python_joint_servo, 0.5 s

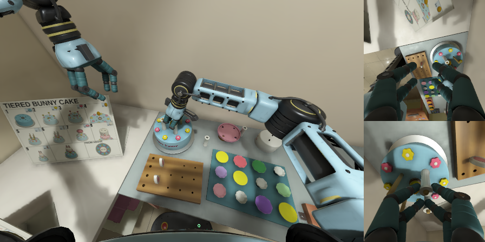R joints 84 17 -83 89 -100 80 102, 497 40 155, 14 23 -96, -86 51 0, 18, tips 19 -14 131, 19 20 131, -19 8 131, -19 -7 131. L joints 144 47 -126 92 -46 96 10, 443 233 362, -9 -16 -98, 89 -46 0, 29, tips 19 23 131, 19 -22 131, -19 -22 131, -19 23 131. Torso joints 682. Base. Camera 132 0 579, 66 -1 -75, -1 -100 0
right.servo_j([1.460, 0.301, -1.445, 1.555, -1.737, 1.390, 1.777])
right.gripper.move(0.018)
right.move_thumb(0.019, -0.014, 0.131)
right.move_index(0.019, 0.020, 0.131)
right.move_middle(-0.019, 0.008, 0.131)
right.move_ring(-0.019, -0.007, 0.131)
left.servo_j([2.521, 0.826, -2.192, 1.607, -0.796, 1.672, 0.168])
left.gripper.move(0.029)
left.move_thumb(0.019, 0.023, 0.131)
left.move_index(0.019, -0.022, 0.131)
left.move_middle(-0.019, -0.022, 0.131)
left.move_ring(-0.019, 0.023, 0.131)
torso.move(0.682)
base.move(0.000, 0.000, 0.000)

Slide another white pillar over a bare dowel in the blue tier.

right.servo_j([1.498, 0.376, -1.398, 1.618, -1.674, 1.447, 1.717])
right.gripper.move(0.041)
right.move_thumb(0.019, -0.029, 0.131)
right.move_index(0.019, 0.028, 0.131)
right.move_middle(-0.019, 0.028, 0.131)
right.move_ring(-0.019, -0.028, 0.131)
left.move_index(0.019, -0.023, 0.132)
left.move_middle(-0.019, -0.023, 0.132)
